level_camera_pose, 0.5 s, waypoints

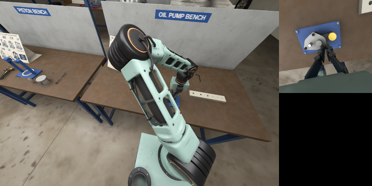R 246 589 379, 1 100 0, 99 -1 -15, 8. Base. Camera 671, 0 82 58, 100 0 0
R561647345501600500599499485008 B500500500

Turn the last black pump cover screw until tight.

R562647345501600500599499485023
